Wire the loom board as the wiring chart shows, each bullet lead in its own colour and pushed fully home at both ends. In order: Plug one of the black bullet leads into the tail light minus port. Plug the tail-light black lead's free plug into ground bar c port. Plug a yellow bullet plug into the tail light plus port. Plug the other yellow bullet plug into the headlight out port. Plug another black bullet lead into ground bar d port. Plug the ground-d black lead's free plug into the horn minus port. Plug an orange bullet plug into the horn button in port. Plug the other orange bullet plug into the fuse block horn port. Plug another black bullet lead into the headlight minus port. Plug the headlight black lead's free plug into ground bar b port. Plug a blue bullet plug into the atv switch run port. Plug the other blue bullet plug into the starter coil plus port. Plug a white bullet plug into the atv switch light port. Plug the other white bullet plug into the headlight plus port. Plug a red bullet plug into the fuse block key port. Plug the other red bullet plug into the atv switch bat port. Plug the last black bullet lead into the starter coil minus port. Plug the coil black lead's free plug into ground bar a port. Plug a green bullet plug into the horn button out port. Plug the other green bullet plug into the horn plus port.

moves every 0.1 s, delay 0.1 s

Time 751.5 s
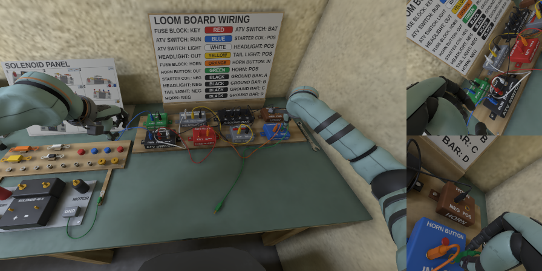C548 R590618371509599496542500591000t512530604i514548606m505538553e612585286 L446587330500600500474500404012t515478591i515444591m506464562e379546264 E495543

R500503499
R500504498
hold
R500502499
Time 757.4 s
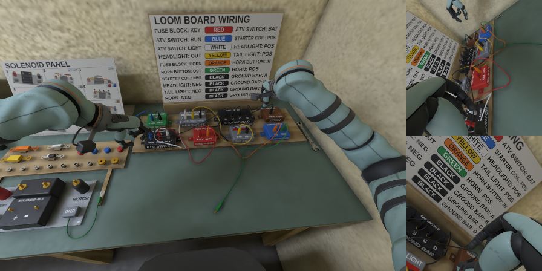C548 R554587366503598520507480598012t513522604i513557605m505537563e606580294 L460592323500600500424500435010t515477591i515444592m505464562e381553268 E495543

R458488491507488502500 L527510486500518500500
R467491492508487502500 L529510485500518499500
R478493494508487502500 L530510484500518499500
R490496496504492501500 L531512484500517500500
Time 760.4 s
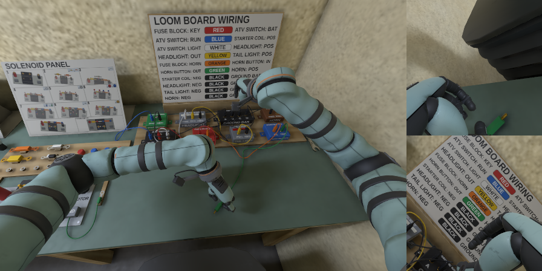C548 R534582362494594534484466593012t513522604i513557605m505537563e600582297 L518627294500600500422500562010t515477591i515444592m505464562e431585295 E495543

L497511497
L494522495
L495521496
L497515497
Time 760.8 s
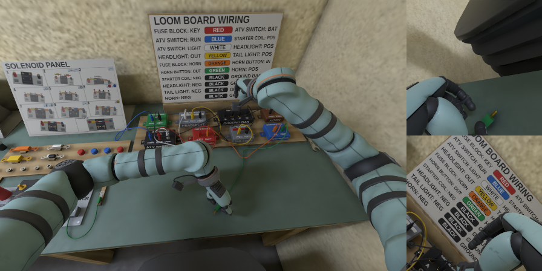C548 R534582362494594534484466593012t513522604i513557605m505537563e600582297 L517634294500600500421500562010t515477591i515444592m505464562e430588293 E495543

L498511498
L499508499500500501500
hold
hold
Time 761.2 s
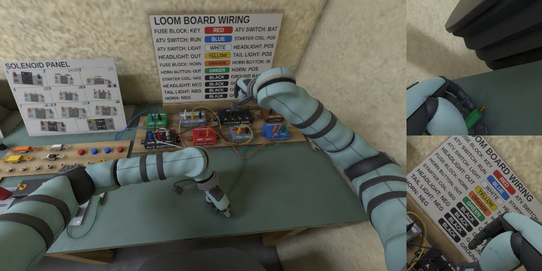C548 R534582362494594534484466593012t513522604i513557605m505537563e600582297 L517638293500600500422500562010t515477590i515444591m505464562e430591291 E495543

Lt500497500i500502501
R499499499 Lt500495500i500504501
L499500500
Li500505500
Li500504500
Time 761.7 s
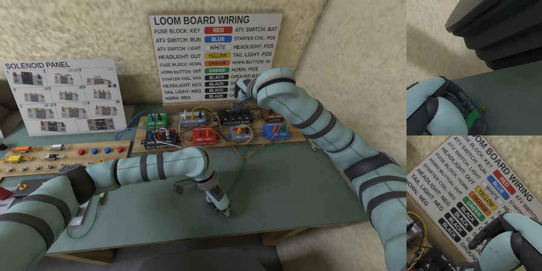C548 R534582363494594534484466593012t513522604i513557605m505537563e600582297 L517638293500600500422500562004t515473590i515448591m505464562e431591291 E495543

Lt500503500i500500501
Lt500500499i500502499
Lt501496498i501505498m500500497
Lt501493497i501507497
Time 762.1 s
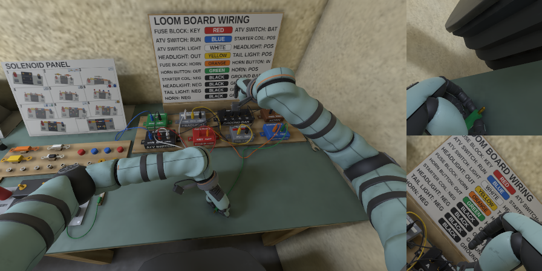C548 R534582363494594534484466593012t513522604i513557605m505537563e600582297 L517638293499600500422500562004t514473590i515449591m505464562e431591291 E495543

hold
Lt501493497i501507497m500500497
Li501506498
Lt501493497m500500497
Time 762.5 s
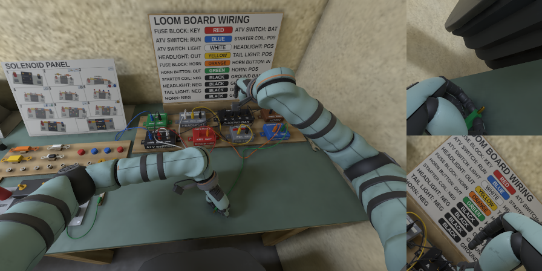C548 R534582362494594534484466593012t513522604i513557605m505537563e600582297 L517639293499600500422500562001t515472589i516452590m506464558e431591291 E495543

Li501506498m500500497
Lt501492497
hold
Li501507498m500499498
hold
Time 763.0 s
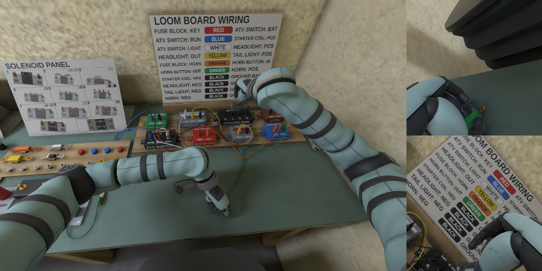C548 R534582362494594534484466593012t513522604i513557605m505537563e600582297 L517638293499600500422500562001t515471590i515452590m506464555e431591291 E495543

L499499499
L499497499
L499494499
L499490499
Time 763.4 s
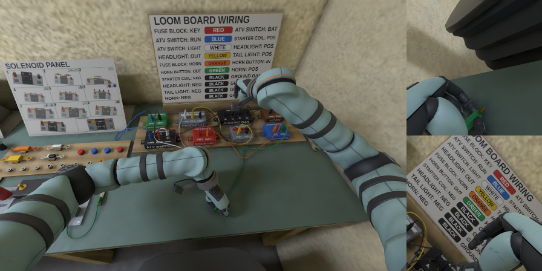C548 R534582362494594534484466593012t513522604i513557605m505537563e600582297 L516638293499600500422500562002t515472590i515452591m506463553e430591291 E495543

L500489499
L500492498
hold
hold
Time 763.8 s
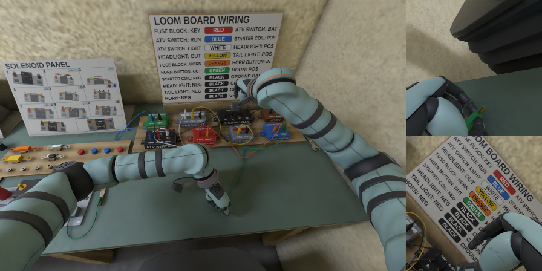C548 R534582362494594534484466593012t513522604i513557605m505537563e600582297 L517635293499600500422500562002t515472590i515452591m506463553e430589292 E495543

hold
R500499498497494503500 Lt501487493i502511493
R501500497494488506500 Lt502482489i503516489
R503500495492486507500 Li503516489
R503500492492486508500 Lt503481489i502517489
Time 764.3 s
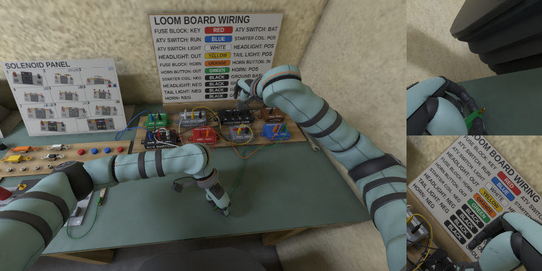C548 R534582362487595528477469592012t513522604i513557605m505537563e603582295 L517635293499600500422500562001t514471590i517453591m506463553e430589292 E495543

R503501490492486508500
R502502488493486507500 L499496500501500499500
R502503487493486507500 L500485504505501496500
R502504486492486507500 L502474510509502492500
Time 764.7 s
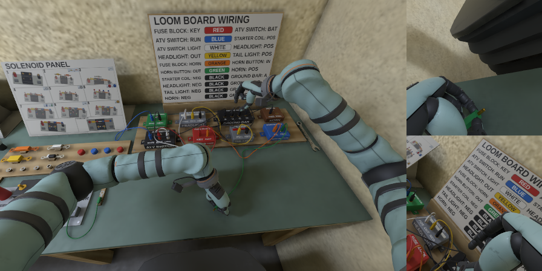C548 R535584358472595513460477589012t513522604i513557605m505537563e608581291 L517634293500600500422500562000t513470590i516453591m506463553e430589292 E495543

R502504484492486507500 L504469519511502489500
R502505483492486507500 L507469527512502488500
R502506484492486507500 L509472534513502489500
R501507484492486507500 L511474539514502489500e507500502
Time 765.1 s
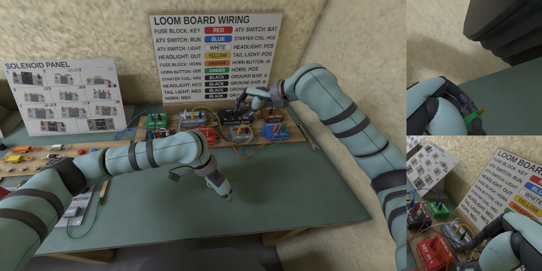C548 R535586351461592494444481581012t513522604i513557605m505537563e612583287 L519622302515598516424501565000t513470590i516453591m506463553e427585293 E495543

R500507484492486507500 L512476541514503488500
R499508484492486507500 L512480539514503487500
R498508485492486507500 L510484536514502488500
R497509486493486506500 L508488531514502488500
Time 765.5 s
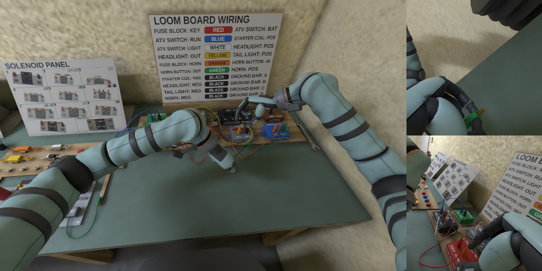C548 R536590343454585475430483570012t513522604i513557605m505537563e612586285 L525612321533588533427501568000t513470590i516453591m506463553e431585294 E495543

R495511485494488505500 L505494522514502488500
R494513486495491505500 L503499513513502489500
R495508491497495503500 L500500506508501493500t505481488i504516489
L499499501503500497500
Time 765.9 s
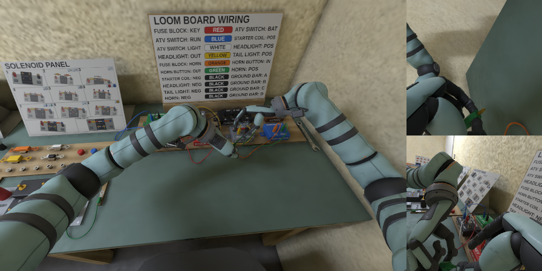C548 R534595337453578459420482558012t513522604i513557605m505537563e610590284 L529609332548573548429500571000t513470590i516453591m506463553e433591291 E495543

R499499498
hold
hold
hold
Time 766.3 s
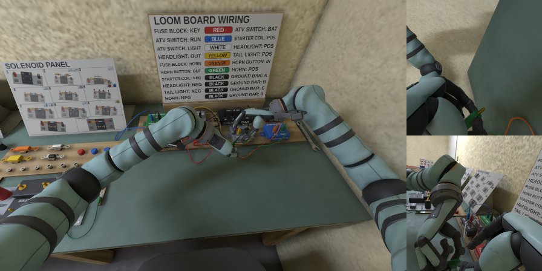C548 R534596336453577457420482557012t513522604i513557605m505537563e609590284 L529609333550571550429500571000t514470590i516453591m506463553e432592291 E495543

L500498498
hold
L499499498
L499499498
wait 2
R498504496505500504500
R498510494509501507500
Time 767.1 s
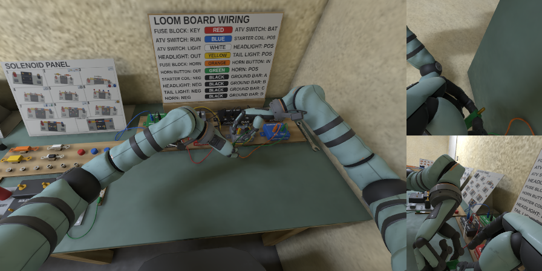C548 R534596336453577457420482557012t513522604i513557605m505537563e609590284 L529609332550571550429500571000t514470590i516453591m506463553e433592291 E495543

R497513493507501506500
R494513492
R493511494
R494507495
